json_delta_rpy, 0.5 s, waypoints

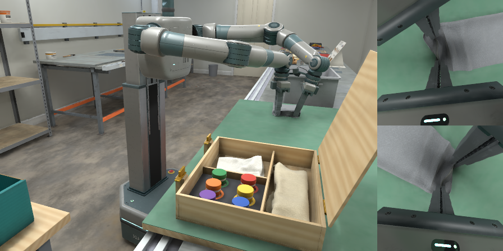R 602 169 17, 1 0 -100, 58 -81 0, 2. L 687 196 18, -26 -6 -96, -23 97 0, 3. Base. Camera 929 -1235 447, -49 80 -35, 85 52 1

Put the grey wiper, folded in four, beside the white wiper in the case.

{"right": {"position": {"x": -2.8, "y": 2.8, "z": 11.7}, "rotation": {"roll": 0.1, "pitch": -0.2, "yaw": -4.1}}, "left": {"position": {"x": 0.7, "y": 1.9, "z": 13.4}, "rotation": {"roll": -0.3, "pitch": -0.6, "yaw": 0.5}, "grip": 0.01}, "base": {"forward": 0.0, "left": -0.1, "turn_left": 0.0}}
